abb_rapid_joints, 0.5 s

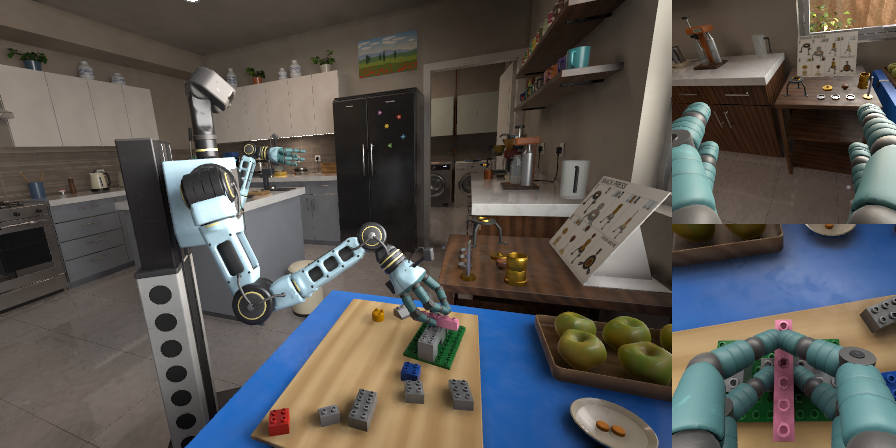R joints 11 13 10 107 -16 -83 125, 530 -456 82, 48 -52 -71, -74 -67 0, 0, tips 19 -8 127, 19 2 125, -19 13 130, -19 -13 131. L joints -7 44 71 128 100 -83 68, 377 423 423, 91 -38 -19, -40 -90 -14, 112, tips 19 66 131, 19 -66 131, -19 -66 131, -19 66 131. Torso joints 634. Base. Camera 180 -997 439, 23 95 -23, 97 -25 -6
T_ROB_R: MoveAbsJ [11.0,13.0,10.4,106.5,-15.5,-83.2,125.0], vmax, fine, tool0;
T_ROB_R: g_MoveTo 0.0;
T_ROB_R: Set_thumb [18.6,-7.8,126.7];
T_ROB_R: Set_index [18.6,2.0,125.1];
T_ROB_R: Set_middle [-18.6,12.5,130.3];
T_ROB_R: Set_ring [-18.6,-12.5,130.6];
T_ROB_L: MoveAbsJ [-7.4,43.9,71.1,128.4,99.7,-82.6,68.0], vmax, fine, tool0;
T_ROB_L: g_MoveTo 111.7;
T_ROB_L: Set_thumb [18.6,66.1,131.0];
T_ROB_L: Set_index [18.6,-66.2,131.0];
T_ROB_L: Set_middle [-18.6,-66.2,131.0];
T_ROB_L: Set_ring [-18.6,66.2,131.0];
Set_torso [634.2];
Set_base [0.0,0.0,0.0];

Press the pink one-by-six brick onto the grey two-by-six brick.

T_ROB_R: MoveAbsJ [11.5,14.1,9.9,107.4,-14.7,-84.7,125.3], vmax, fine, tool0;
T_ROB_R: g_MoveTo 6.6;
T_ROB_R: Set_thumb [18.6,-11.9,128.4];
T_ROB_R: Set_index [18.6,7.7,127.0];
T_ROB_R: Set_middle [-18.6,3.4,126.7];
T_ROB_R: Set_ring [-18.6,-3.5,126.9];
T_ROB_L: MoveAbsJ [-7.5,43.7,71.2,128.4,99.7,-82.7,67.9], vmax, fine, tool0;
